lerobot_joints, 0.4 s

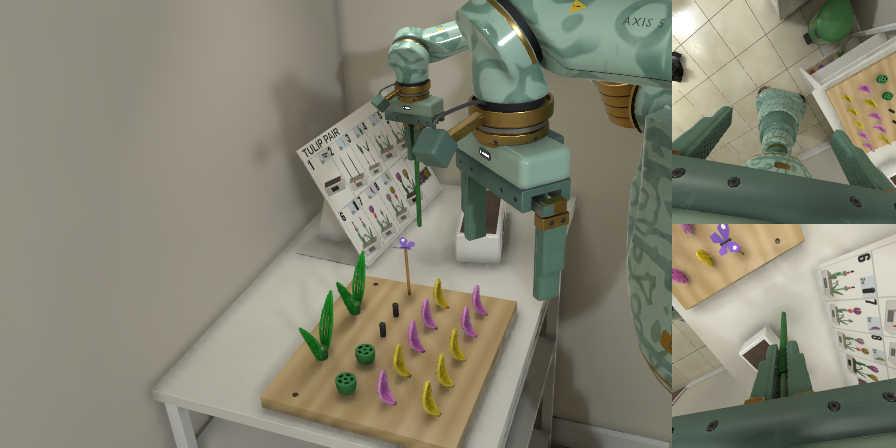R joints 68 114 -78 98 -109 94 -75, 209 -646 264, -1 0 -100, 51 -86 0, 9. L joints 131 17 -107 83 162 -110 97, 446 64 471, 0 0 -100, 0 -100 0, 110. Torso joints 447. Base. Camera 756 550 817, -26 -85 -47, -94 34 -10
{"right_j1.pos": 67.8, "right_j2.pos": 114.5, "right_j3.pos": -77.7, "right_j4.pos": 97.7, "right_j5.pos": -109.5, "right_j6.pos": 93.8, "right_j7.pos": -75.3, "right_grip.pos": 8, "left_j1.pos": 130.7, "left_j2.pos": 16.7, "left_j3.pos": -106.9, "left_j4.pos": 83.1, "left_j5.pos": 161.9, "left_j6.pos": -110.3, "left_j7.pos": 96.9, "left_grip.pos": 100, "t1.pos": 447.0, "forward.pos": 0.0, "left.pos": 0.0, "turn_left.pos": 0.0}

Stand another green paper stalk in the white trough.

{"right_j1.pos": 69.8, "right_j2.pos": 125.8, "right_j3.pos": -84.6, "right_j4.pos": 93.9, "right_j5.pos": -104.0, "right_j6.pos": 90.9, "right_j7.pos": -102.2, "right_grip.pos": 0, "left_j1.pos": 130.5, "left_j2.pos": 16.8, "left_j3.pos": -106.9, "left_j4.pos": 83.2, "left_j5.pos": 161.7, "left_j6.pos": -110.2, "left_j7.pos": 96.9, "left_grip.pos": 100, "t1.pos": 448.3, "forward.pos": 0.1, "left.pos": 0.0, "turn_left.pos": 0.0}
